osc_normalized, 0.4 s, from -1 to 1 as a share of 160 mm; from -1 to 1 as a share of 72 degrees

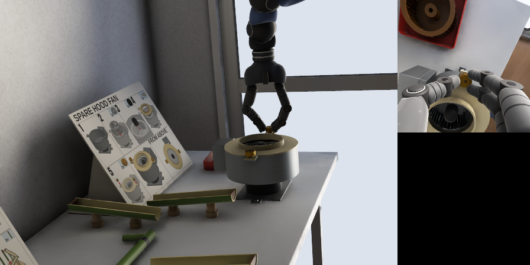R 749 -386 952, -1 0 -100, -91 -42 1, 12, tips 0 -18 176, 15 16 177, -15 16 176. Base. Camera 38 1237 1412, 48 -84 -26, -87 -48 -9

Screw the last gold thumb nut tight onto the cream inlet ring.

[0.001, -0.014, -0.003, -0.002, -0.007, -0.593, 1.00, 0.000, 0.009, -0.001, 0.000, -0.017, -0.006, 0.000, -0.015, -0.002, 0.000, 0.000, 0.000]
